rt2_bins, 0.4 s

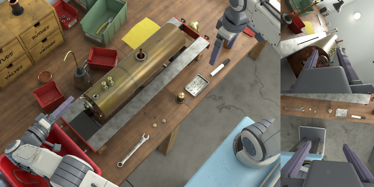R 539 -284 523, 0 0 -100, 0 -100 0, 80. L 859 121 301, 16 -97 -18, -25 -21 94, 46. Camera 349 275 1317, 31 -32 -90, -72 -70 0

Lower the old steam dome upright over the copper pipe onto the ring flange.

0 128 128 128 128 128 128 0 122 136 157 128 128 128 109
